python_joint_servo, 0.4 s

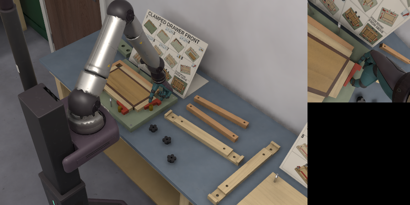R joints -20 52 -13 105 31 14 -14, 491 86 61, -41 2 -91, 91 -3 -41, 41, tips 16 7 124, 15 82 125, 7 43 73, -10 41 64, -21 39 57. Torso joints 830. Base. Camera -438 -948 1440, 47 53 -71, 75 -66 0
arm.servo_j([-0.352, 0.906, -0.226, 1.826, 0.539, 0.239, -0.244])
arm.gripper.move(0.041)
arm.move_thumb(0.016, 0.007, 0.124)
arm.move_index(0.015, 0.082, 0.125)
arm.move_middle(0.007, 0.043, 0.073)
arm.move_ring(-0.010, 0.041, 0.064)
arm.move_little(-0.021, 0.039, 0.057)
torso.move(0.830)
base.move(0.000, 0.000, 0.000)

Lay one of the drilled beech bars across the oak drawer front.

arm.servo_j([-0.361, 0.880, -0.218, 1.888, 0.544, 0.214, -0.238])
arm.gripper.move(0.037)
arm.move_thumb(0.015, 0.011, 0.125)
arm.move_middle(0.007, 0.044, 0.074)
arm.move_ring(-0.010, 0.040, 0.065)
arm.move_little(-0.022, 0.039, 0.060)
